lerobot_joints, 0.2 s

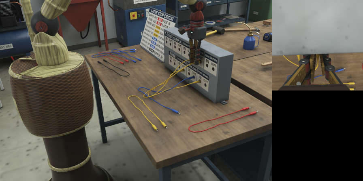R joints 21 39 19 68 0 53 -21, 696 -262 188, 0 0 -100, -1 -100 0, 10. Torso joints 353. Base. Camera -33 -1325 716, 31 82 -47, 92 -38 -7
{"j1.pos": 21.5, "j2.pos": 39.0, "j3.pos": 19.3, "j4.pos": 68.1, "j5.pos": -0.1, "j6.pos": 53.2, "j7.pos": -20.6, "grip.pos": 8, "t1.pos": 353.1, "forward.pos": 0.0, "left.pos": 0.0, "turn_left.pos": 0.0}

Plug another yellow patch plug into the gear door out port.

{"j1.pos": 21.2, "j2.pos": 40.2, "j3.pos": 18.7, "j4.pos": 66.6, "j5.pos": 0.3, "j6.pos": 53.0, "j7.pos": -20.7, "grip.pos": 0, "t1.pos": 353.0, "forward.pos": -0.1, "left.pos": 0.0, "turn_left.pos": 0.0}
